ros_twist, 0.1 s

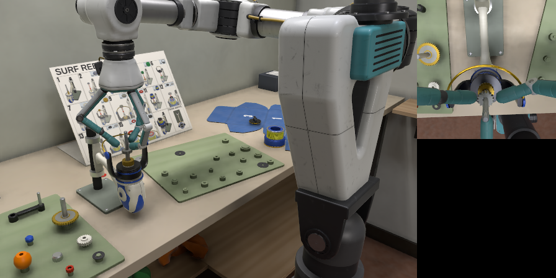R 401 153 149, 0 0 -100, -54 -84 0, 27, tips 0 -20 167, 18 10 168, -17 10 168. Camera -204 550 486, 63 -67 -39, -73 -69 1

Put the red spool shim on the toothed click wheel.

twist: {linear: {x: 0.004, y: -0.001, z: 0.118}, angular: {x: 0.00, y: 0.01, z: -0.52}}
gripper: {position: 0.012}
thumb: {thumb_x: 0.000, thumb_y: 0.000, thumb_z: 0.000}
index: {index_x: 0.000, index_y: 0.000, index_z: 0.000}
middle: {middle_x: 0.000, middle_y: 0.000, middle_z: 0.000}
